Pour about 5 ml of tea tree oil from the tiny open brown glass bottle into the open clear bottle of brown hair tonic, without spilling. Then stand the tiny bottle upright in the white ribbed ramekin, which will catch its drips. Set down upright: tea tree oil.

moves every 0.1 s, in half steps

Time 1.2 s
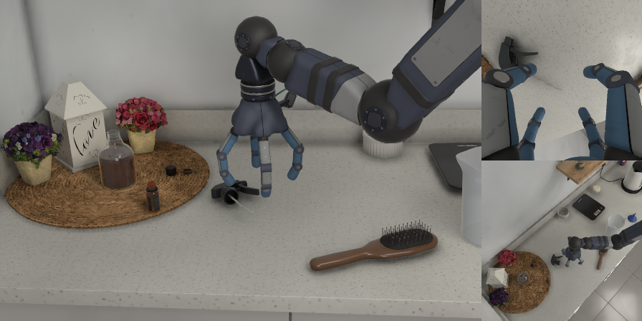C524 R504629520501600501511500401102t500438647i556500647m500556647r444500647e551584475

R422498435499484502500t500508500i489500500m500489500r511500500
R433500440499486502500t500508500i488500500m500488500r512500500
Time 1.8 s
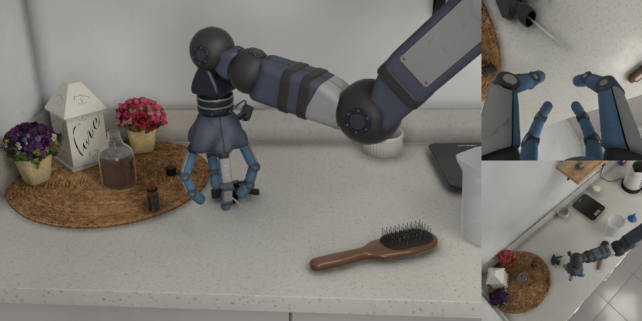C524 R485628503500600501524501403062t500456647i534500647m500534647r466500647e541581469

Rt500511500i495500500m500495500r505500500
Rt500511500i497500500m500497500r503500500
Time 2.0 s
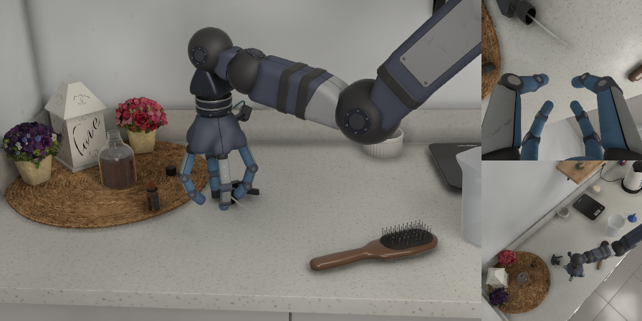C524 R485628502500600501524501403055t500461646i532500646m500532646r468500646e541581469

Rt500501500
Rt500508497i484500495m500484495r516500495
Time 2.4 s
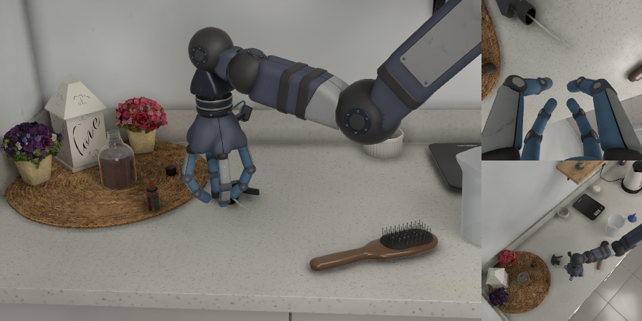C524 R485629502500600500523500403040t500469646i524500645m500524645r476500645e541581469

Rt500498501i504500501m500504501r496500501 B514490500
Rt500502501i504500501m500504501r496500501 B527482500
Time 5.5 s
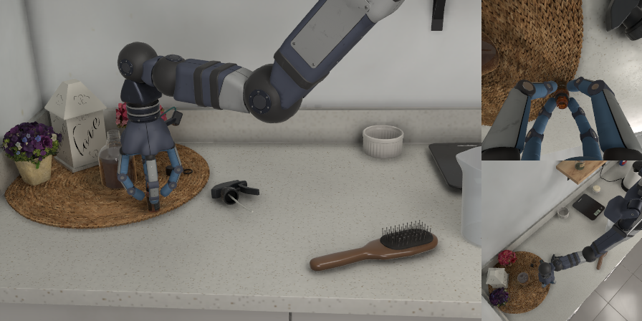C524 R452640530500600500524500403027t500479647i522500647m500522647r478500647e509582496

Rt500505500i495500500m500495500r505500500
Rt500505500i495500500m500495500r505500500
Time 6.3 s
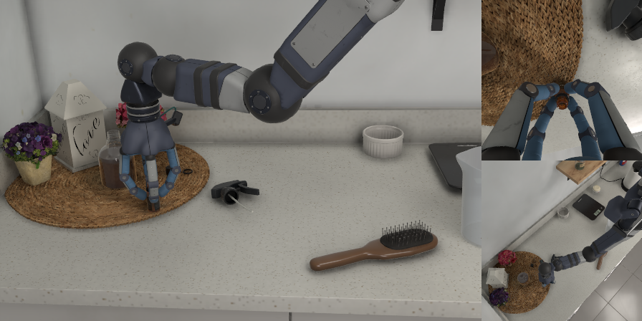C524 R452640530500600500524500403019t500484646i517500646m500519647r482501646e509582496

hold
R500492500
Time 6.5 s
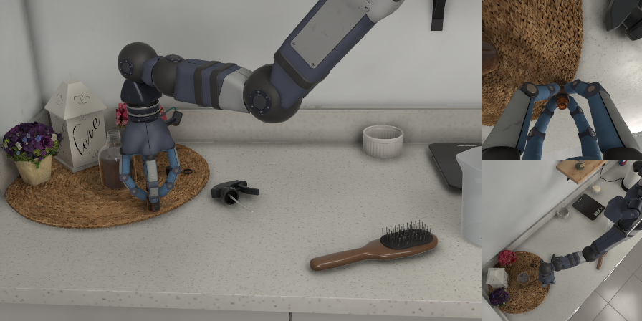C524 R452640530500600500524500403019t500484646i517500646m500518647r482501646e509582496

R500484500r513499494
R500468500501500503500
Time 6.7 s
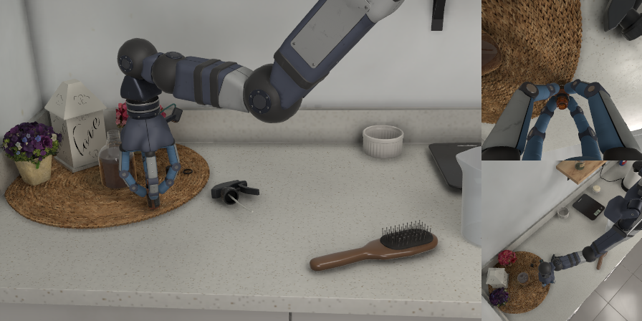C524 R452638530500600501523501403019t500484646i517500646m500518647r482500646e509582496

R498454499504500506500
R500440500510500513500
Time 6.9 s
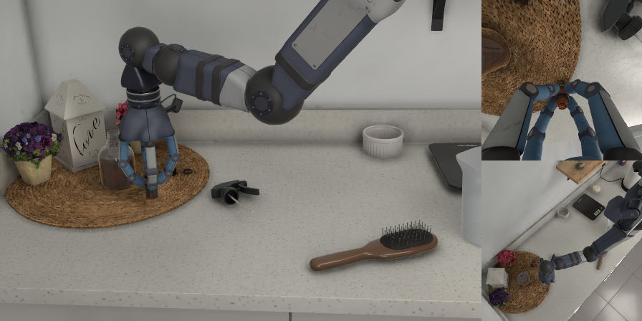C524 R452633530498600502523502403019t500484646i517500646m500518647r482500646e509583495

R499432502513500519500
R498438505515500524500
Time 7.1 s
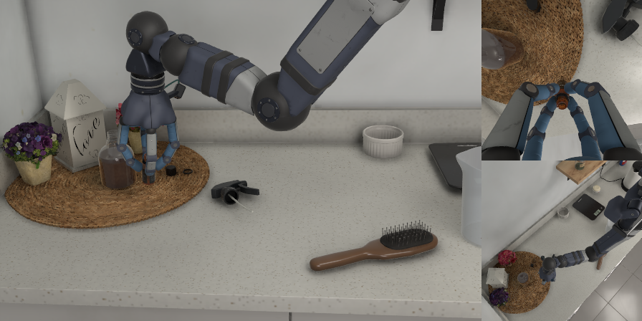C524 R451624531488599509523511403019t500484646i517500646m500518647r482500646e512585494

R493446510517502530500
R494456515519502530500
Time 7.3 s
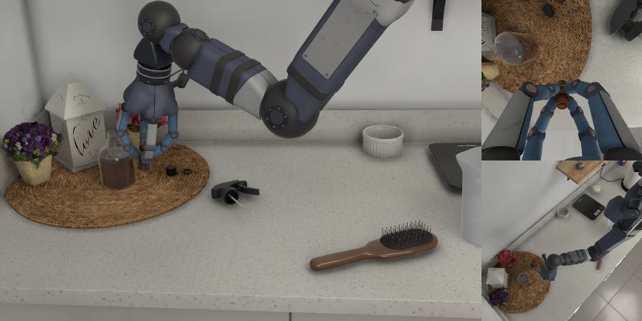C524 R450618532476596515520520404019t500484646i517500646m500518647r482500646e515587492

R489464519519502530500
R483472523519502530500
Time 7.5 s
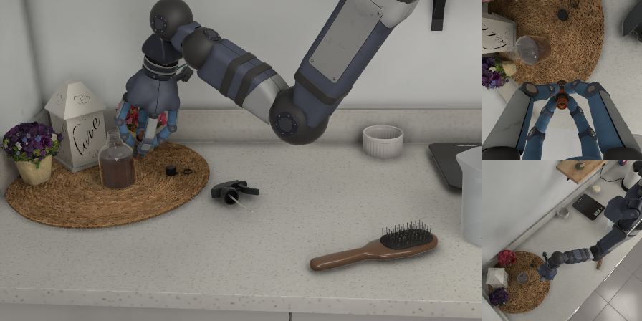C524 R449615534468593521518527405019t500484646i517500646m500518647r482500646e519590491

R481478529519504530500i488502494m500487494r513498494
R477484536521504531500
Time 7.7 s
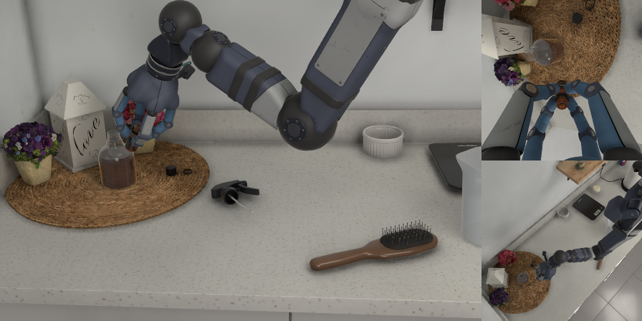C524 R446612538456585529511538408019t500484646i517500646m500518647r482500646e522592489

R474488539521504531500
R476492533515502524500
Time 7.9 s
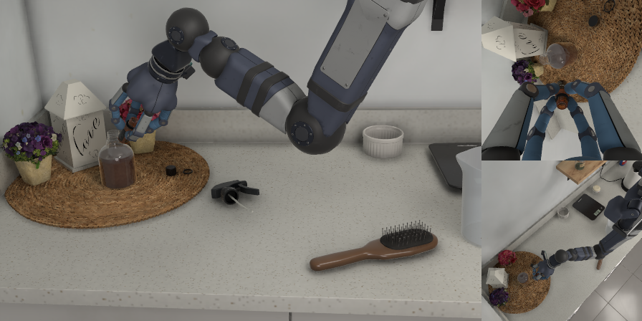C524 R443611543448577536506545411019t500484646i517500646m500518647r482500646e525593489

R489496519508500512500
Re501502492
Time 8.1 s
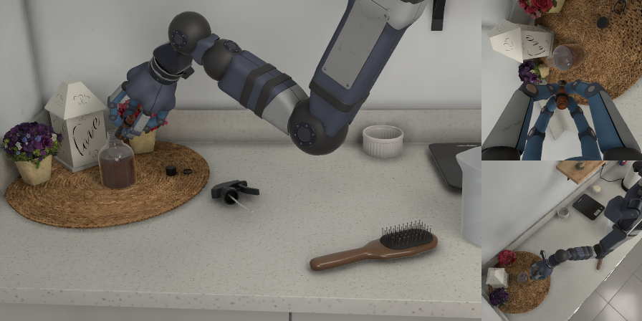C524 R442610544445575537505547412019t500484646i517500646m500518647r482500646e526593489

hold
hold
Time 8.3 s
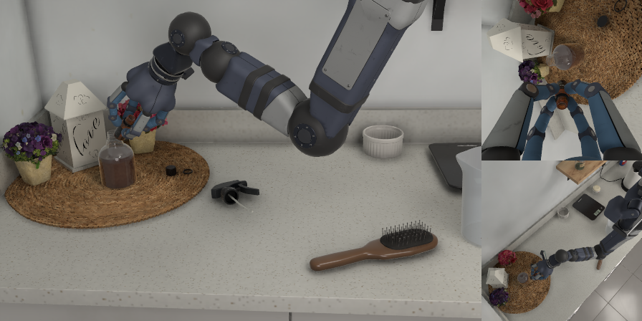C524 R441610544445575537505547412019t500484646i517500646m500518647r482500646e526594488

hold
hold
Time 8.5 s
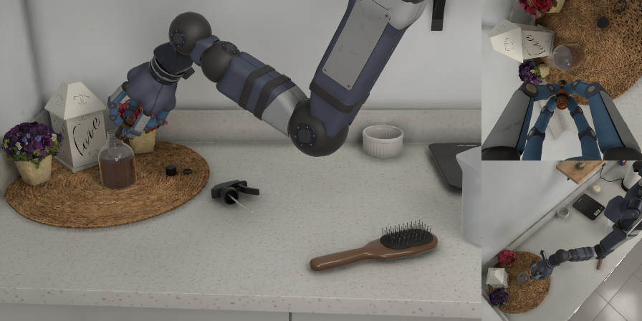C524 R442610544445575537505547412019t500484646i517500646m500518647r482500646e526594488

hold
hold
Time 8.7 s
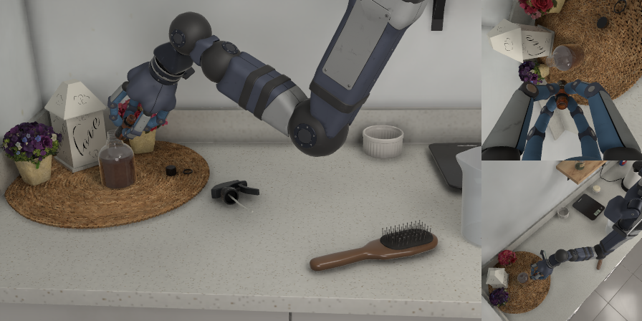C524 R442610544445575537505547412019t500484646i517500646m500518647r482500646e526594488

hold
hold
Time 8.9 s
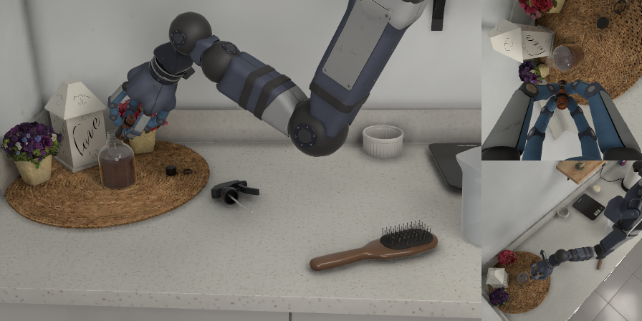C524 R442610544445575537505547412019t500484646i517500646m500518647r482500646e526594488

hold
R496500505503500503500
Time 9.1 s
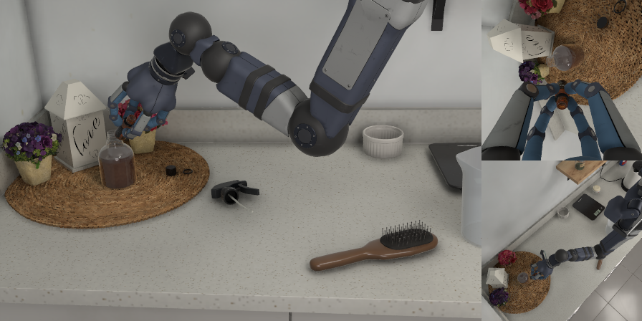C524 R441610544445575537505547412019t500484646i517500646m500518647r482500646e526594488

R492500512506502507500
R487502520508502512500
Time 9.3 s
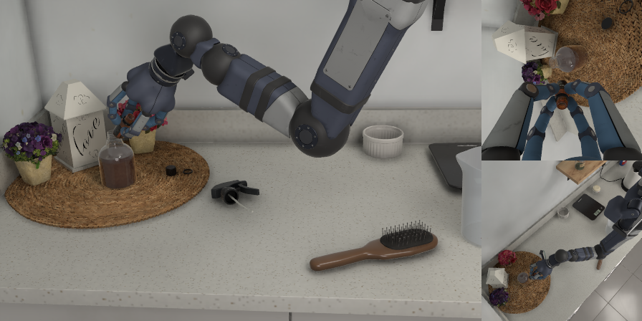C524 R441610545443573539503549413019t500484646i517500646m500518647r482500646e526594487

R478502530512504518500
R472502542516504523500
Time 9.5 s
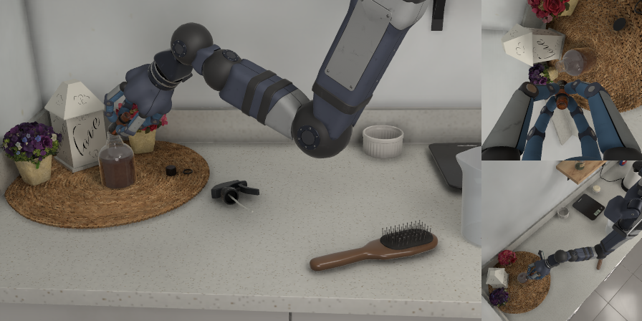C524 R437610550438565543497553416019t500484646i517500646m500518647r482500646e527594487

R465504550519504526500
R461508557520504529500
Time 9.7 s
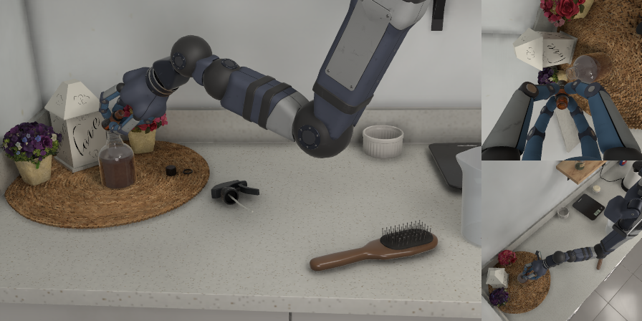C524 R434611554434559547493557418019t500484646i517500646m500518647r482500646e527594487

R461510557520504529500i488500494m502487494r513500493
R467514549519504526500
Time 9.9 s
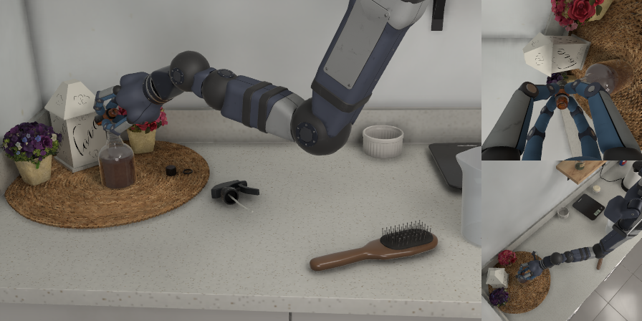C524 R429612562428545553483563424019t500484646i517500646m500518647r483500646e527594489

R473516536517504521500
R484514521511502514500
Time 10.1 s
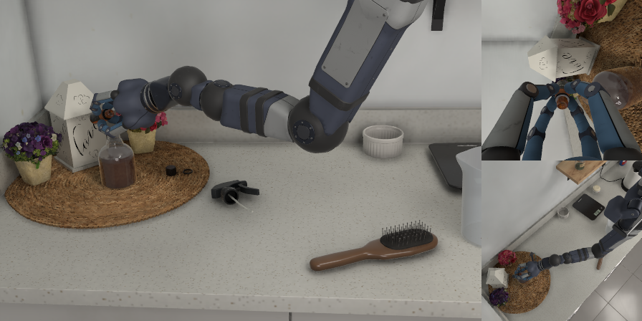C524 R426614565426537556478565428019t500484646i517499646m501518647r483501646e526593490

R493510510507502510500
hold
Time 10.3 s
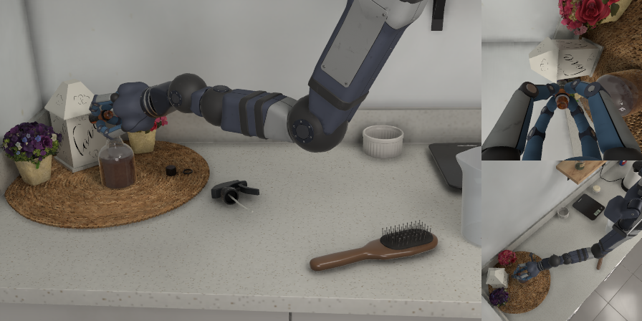C524 R426614566425535557476566429019t500484646i517499646m501518647r483501646e526593490

R500504500502500501500i488502494m500487494r512498494
hold
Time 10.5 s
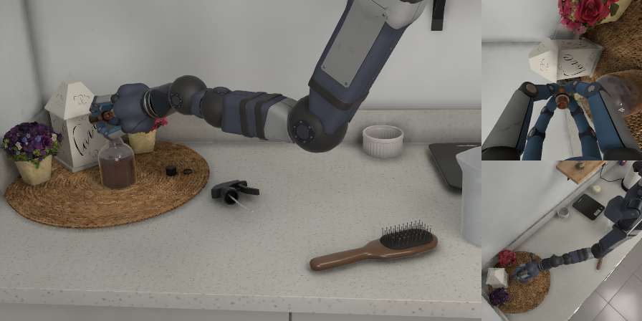C524 R426615566425534557476566429019t500484646i517500646m501518647r483500646e526593490

hold
hold
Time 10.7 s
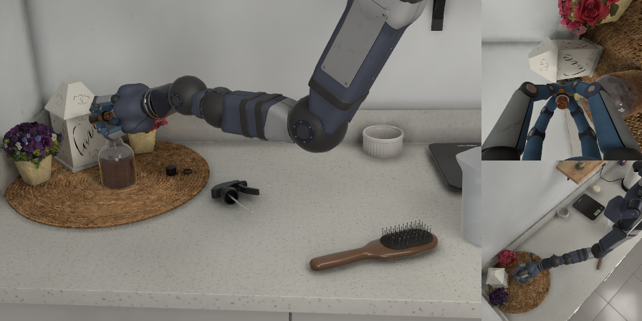C524 R426615566425534557476566429019t500484646i517500646m500518647r483500646e526593490

hold
hold
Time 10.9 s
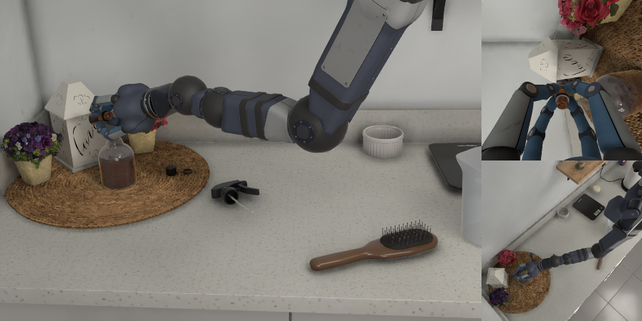C524 R426615566425534557476566429019t500484646i517500646m500518647r483500646e526593490

hold
hold
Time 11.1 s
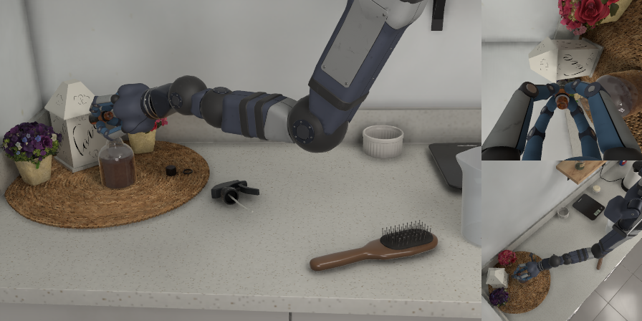C524 R426615566425534557476566429019t500484646i517500646m500518647r483500646e526593490

hold
hold
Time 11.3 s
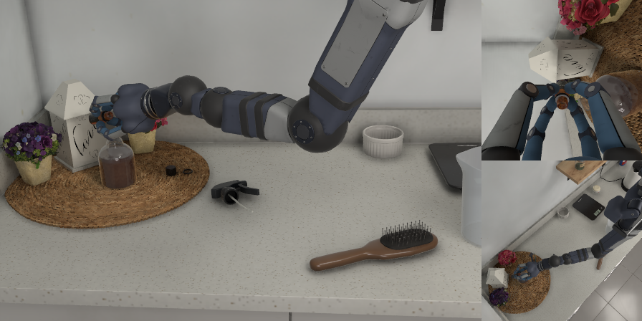C524 R426615566425534557476566429019t500484646i517500646m500518647r483500646e526593490

R498500499501500503500
R496500500503500503500
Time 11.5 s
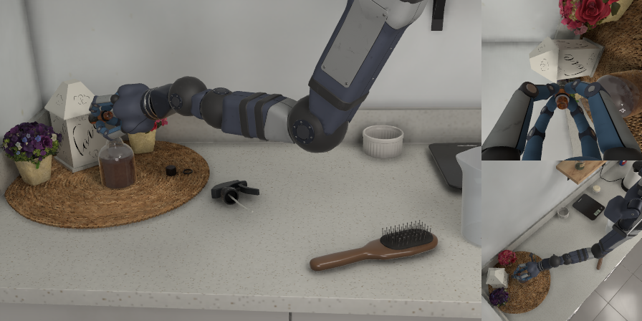C524 R425615566425533557475567430019t500484646i517500646m500518647r483500646e526593490

R497504501505500504500
R497508501508500508500
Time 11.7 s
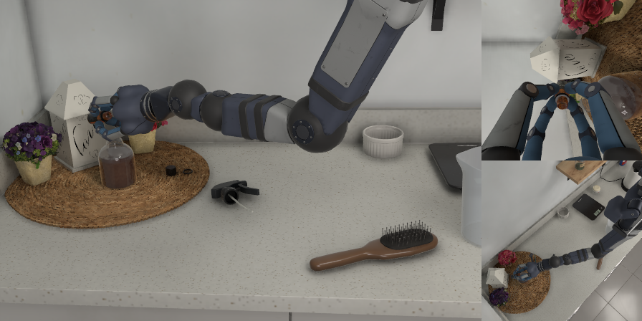C524 R425615567424530558474568431019t500484646i517500646m500518647r483500646e526593490

R500514500507500510500
R500514500507500510500
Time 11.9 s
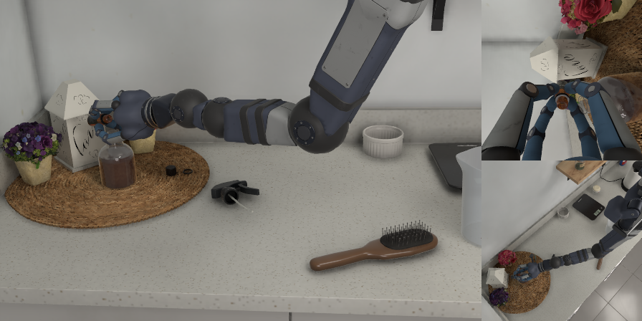C524 R425616566423526559471568433019t500484646i517500646m500518647r483500646e526593490

R500512500509500510500
R500512500509500510500
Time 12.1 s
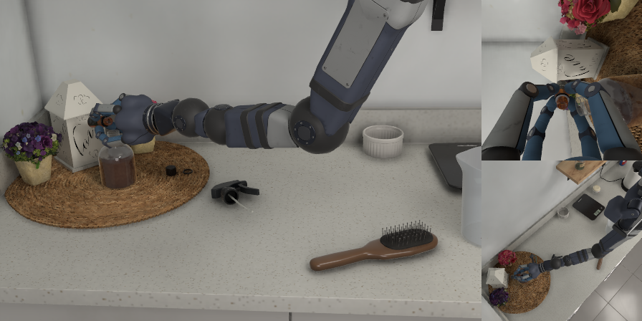C524 R425618566422521559469569435019t500484646i517500646m500518647r483500646e526593489

R500508500506500507500
R500504500504500506500
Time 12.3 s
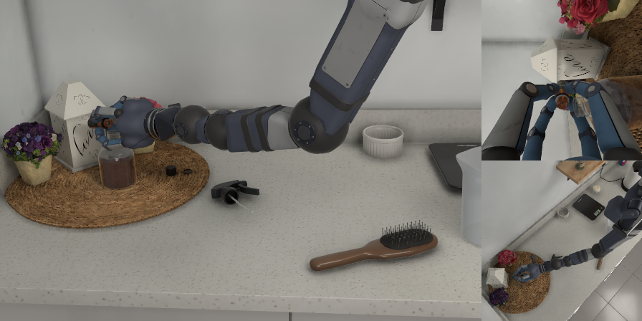C524 R425618567422518560467570436019t500484646i517500646m500518647r483500646e526593489

R500502500506500507500
R500502500506500507500
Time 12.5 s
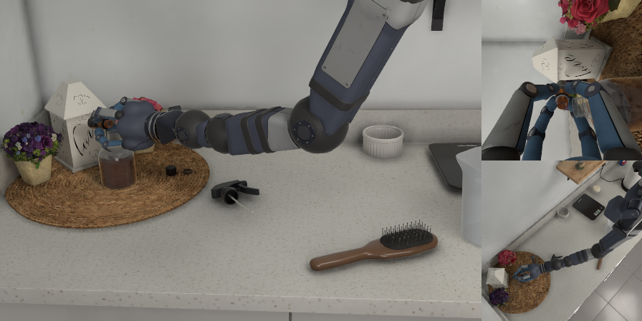C524 R425618567421514560465570438019t500484646i517500646m500518647r483500646e526593490

R500500500506500507500
R500500500506500507500
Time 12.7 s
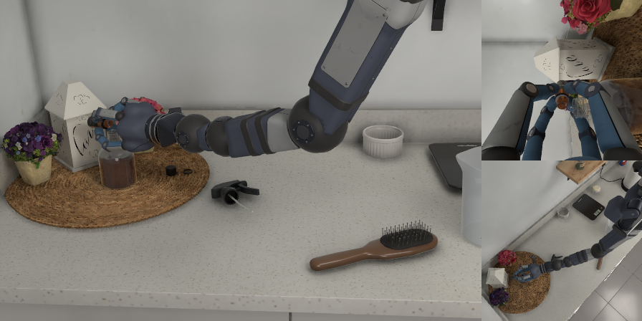C524 R425618567421511560463570439019t500484646i517500646m500518647r483500646e526593490

R500500500504500506500
R500500500503500503500
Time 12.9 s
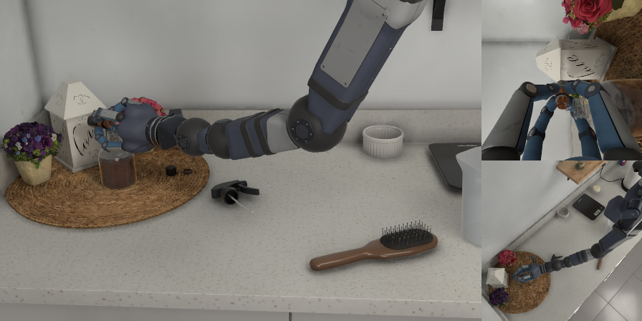C524 R425618567421509561462570440019t500484646i517500646m500518647r483500646e525593490

R500502500503500503500
R500500500503500503500
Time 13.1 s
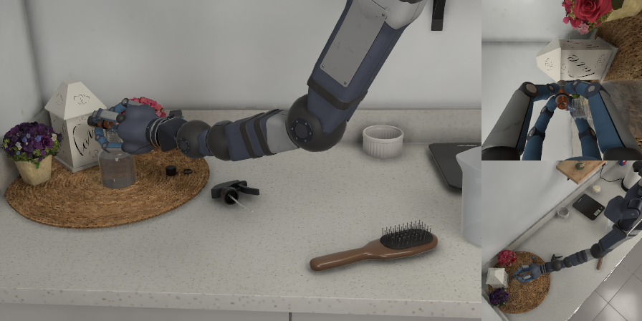C524 R425618567421507561461570441019t500484646i517500646m500518647r483500646e525593490

R500500500503500503500m499486493r512498494
R500500500503500503500
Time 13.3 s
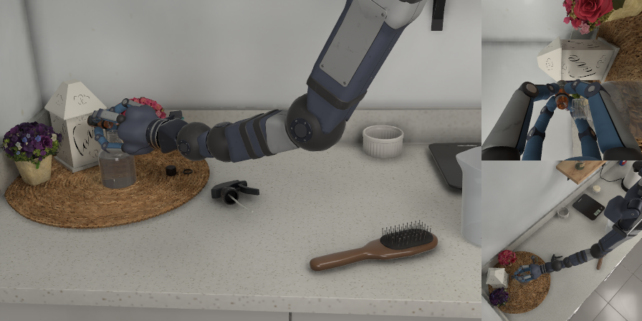C524 R425618567421506561460571441019t500484646i517500646m500518646r483500646e525593490

R500500500503500503500
R500500500503500503500
